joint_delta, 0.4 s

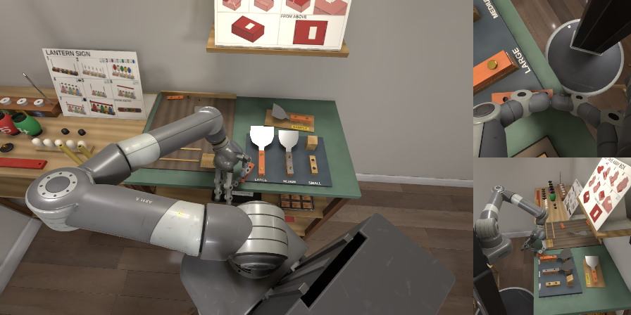R joints -49 78 -82 135 35 86 155, 291 -156 35, -43 -14 -89, -22 97 -4, 0, tips 0 -15 157, 30 109 169, 0 8 158, -30 112 167. Torso joints 733. Base. Head -40 56. Camera -5 111 771, 43 -36 -83, -64 -77 0

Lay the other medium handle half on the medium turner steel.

R482457487533558410365523t500491501i500515488m500514502r500511491 B500500500
